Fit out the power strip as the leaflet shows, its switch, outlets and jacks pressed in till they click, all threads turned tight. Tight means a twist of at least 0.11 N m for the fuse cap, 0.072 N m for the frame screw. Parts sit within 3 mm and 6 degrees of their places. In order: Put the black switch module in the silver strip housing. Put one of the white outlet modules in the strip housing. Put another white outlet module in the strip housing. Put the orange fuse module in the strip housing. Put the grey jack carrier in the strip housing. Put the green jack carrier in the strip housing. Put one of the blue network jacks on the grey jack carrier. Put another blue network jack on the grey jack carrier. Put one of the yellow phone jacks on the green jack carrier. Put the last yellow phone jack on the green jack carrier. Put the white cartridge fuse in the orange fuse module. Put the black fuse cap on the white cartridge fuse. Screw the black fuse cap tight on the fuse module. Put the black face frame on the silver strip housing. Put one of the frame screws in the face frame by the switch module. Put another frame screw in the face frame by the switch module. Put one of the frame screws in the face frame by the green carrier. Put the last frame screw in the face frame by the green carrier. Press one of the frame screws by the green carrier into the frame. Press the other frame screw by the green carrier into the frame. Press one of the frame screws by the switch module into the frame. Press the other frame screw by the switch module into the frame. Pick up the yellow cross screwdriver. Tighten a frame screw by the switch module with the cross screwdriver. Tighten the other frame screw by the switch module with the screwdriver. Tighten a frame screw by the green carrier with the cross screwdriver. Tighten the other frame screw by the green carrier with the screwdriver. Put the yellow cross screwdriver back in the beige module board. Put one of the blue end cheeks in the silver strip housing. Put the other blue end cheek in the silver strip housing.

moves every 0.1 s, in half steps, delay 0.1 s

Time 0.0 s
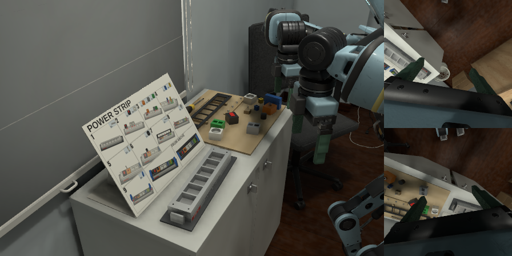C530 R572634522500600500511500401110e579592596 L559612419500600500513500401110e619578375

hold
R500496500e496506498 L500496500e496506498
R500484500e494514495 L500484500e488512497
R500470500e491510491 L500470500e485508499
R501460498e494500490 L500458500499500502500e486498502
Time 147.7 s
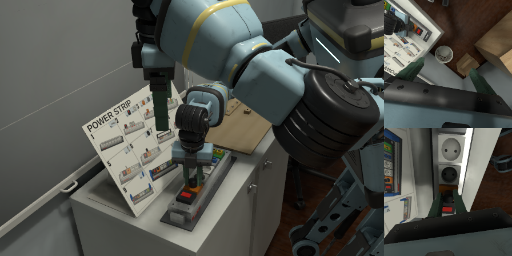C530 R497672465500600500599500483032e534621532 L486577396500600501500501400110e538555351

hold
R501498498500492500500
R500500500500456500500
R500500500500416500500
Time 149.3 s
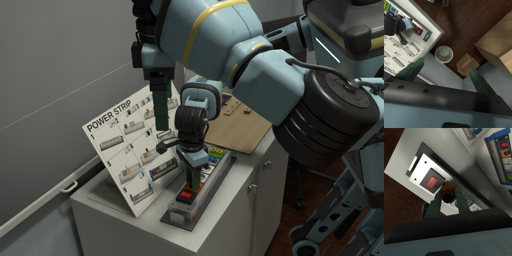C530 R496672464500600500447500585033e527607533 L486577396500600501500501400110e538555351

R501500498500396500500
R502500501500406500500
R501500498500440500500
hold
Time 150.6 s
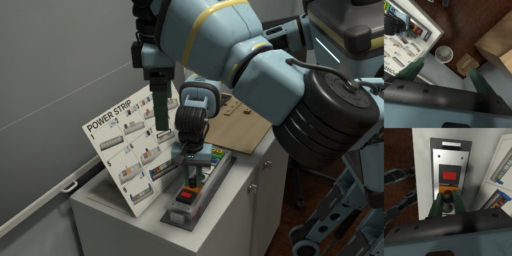C530 R496672464500600500401500516023e525603533 L486577396500600501500501400110e538555351

R499502502500584500500
R499502502498602499500
R499502502498604499500
R499502502500604500500
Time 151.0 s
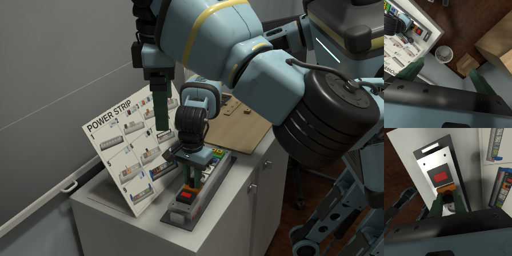C530 R496672464500600500423500564023e526605533 L486577396500600501500501400110e538555351

R501502503500606500500
R501502503500604500500
R501502503500604500500
R501502503500606500500
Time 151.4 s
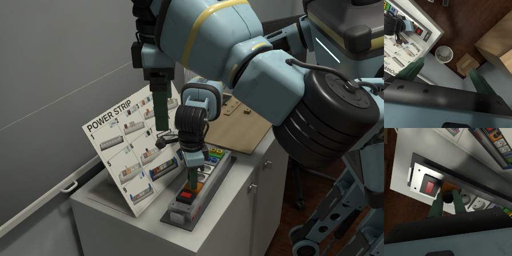C530 R496672465500600500491500600023e528609533 L486577396500600501500501400110e538555351

R502502501500604500500
R502502501500604500500
R502502501498598499500e507516499
R502502501498564499500
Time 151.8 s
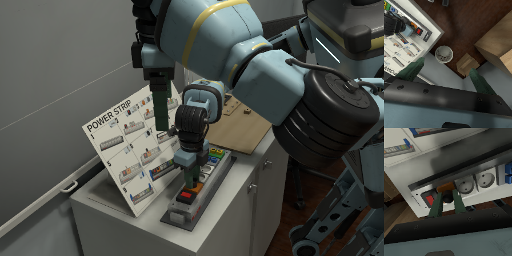C530 R496672465500600500565500576024e530614533 L486577396500600501500501400110e538555351

hold
hold
hold
R501502503501500498510
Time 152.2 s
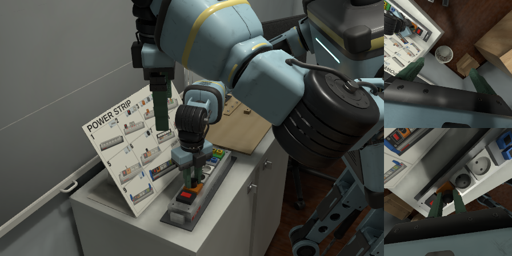C530 R496672465500600499583501556024e531615533 L486577396500600501500501400110e538555351

R501500503501500498509
R500500500
hold
R499486502
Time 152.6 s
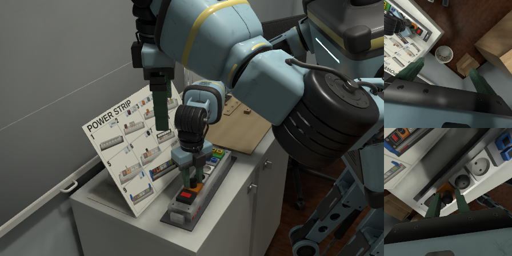C530 R496672465500600500583500556033e531615533 L486577396500600501500501400110e538555351

R501466507
R506460525500492500504
R513472551500478500500
R517486570500468500504
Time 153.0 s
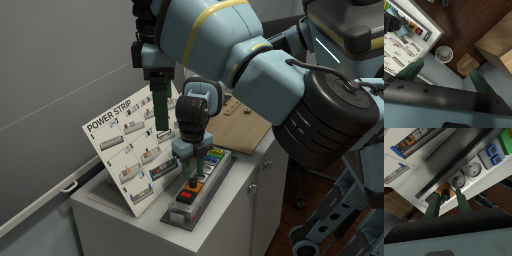C530 R497666469500600500580500560037e530613536 L486577396500600501500501400110e538555351

R519496580500464500500
R520500583500462500503
R520502583500462500500
R520502583500464500504
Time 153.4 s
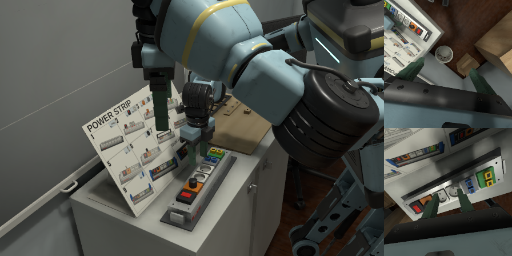C530 R502665487500600500561501579044e534611554 L486577396500600501500501400110e538555351

R520502583503464499500
R520500583503464499504
R517500584500464500500
R517502584500464500504
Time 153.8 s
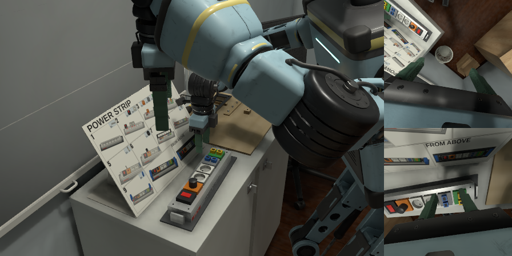C530 R506665505500600500536500593052e541607570 L486577396500600501500501400110e538555351

R517502584500464500500
R516500586501464498504
R514500585501462498500
R513500584500462500504
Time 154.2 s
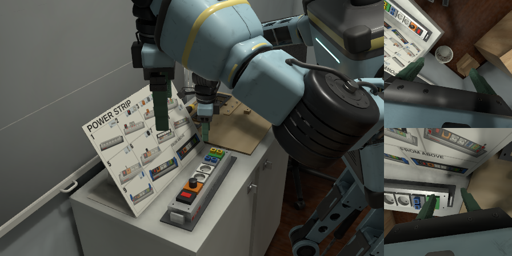C530 R510665524500600500509500600060e552602584 L486577396500600501500501400110e538555351

R513500584500464500500e551466547
R512500586500464500503
R509502587500464500500
R509502587502464501504
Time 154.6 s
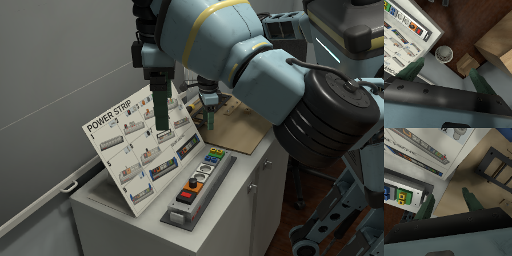C530 R512665543500600500481500598067e563596595 L486577396500600501500501400110e538555351

R508500584502464501500
R508500584501462498504
R506500588501462498500
R505500587500464500504
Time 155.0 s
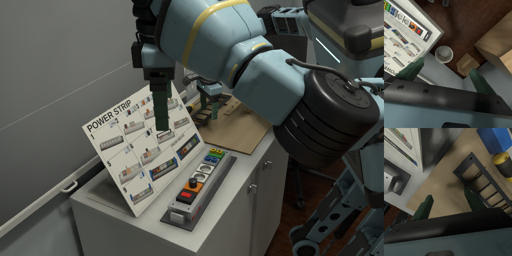C530 R514665561500600500454500589075e574590601 L486577396500600501500501400110e538555351

R505502587500464500500
R505502587500462500504
R505500587500462500500
R505500585500464500504
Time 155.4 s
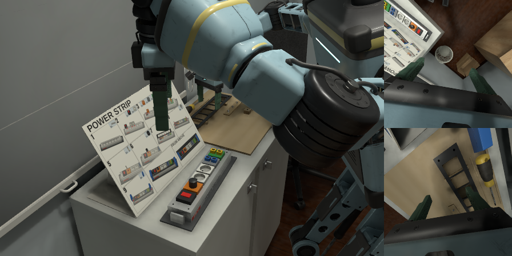C530 R515665581500600500431500573083e582586605 L486577396500600501500501400110e538555351

R505502585502464501500
R504508573502468501500
R503518548500478500500
R501520525500488500500
